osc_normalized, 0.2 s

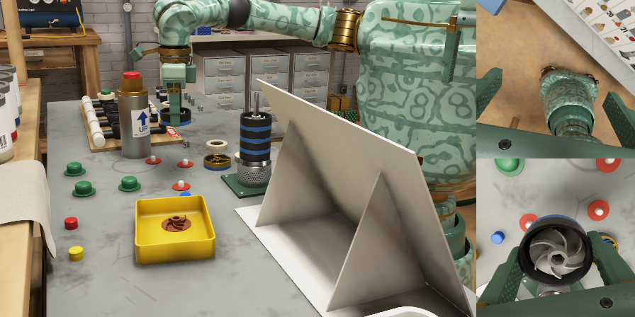R 598 -377 150, 1 -1 -100, -71 -70 0, 67. L 526 220 305, 0 0 -100, 0 -100 0, 110. Base. Camera 1263 372 430, -71 -61 -36, -65 76 1

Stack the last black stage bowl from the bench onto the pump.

[-0.093, 0.162, 0.230, 0.005, 0.001, -0.048, -0.04, 0.000, 0.000, 0.000, 0.000, 0.000, 0.000, -1.00, 0.000, 0.000, 0.000]
